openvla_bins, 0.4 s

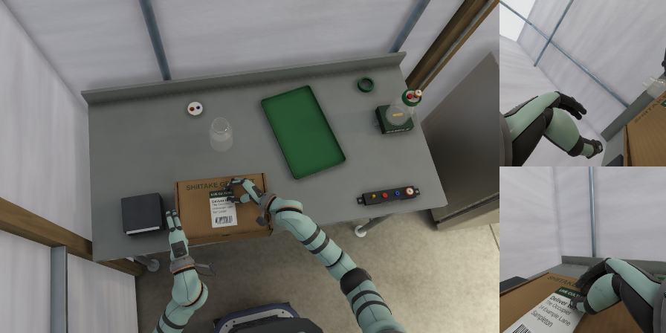R -65 84 1200, -84 24 48, -24 -97 6, 16, tips 10 25 105, 18 53 105, 3 54 105. L -210 155 1103, -29 -49 82, 17 82 55, 49, tips 13 -8 104, 18 -70 106, 3 -70 105. Base. Camera 1283, 4 -35 -94

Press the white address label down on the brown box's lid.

98 132 128 128 128 128 69 129 128 128 128 128 128 128 128 128 128 128 128 128 128 128 155 128 128 128 128 128 128 128 128 128 128 128 128
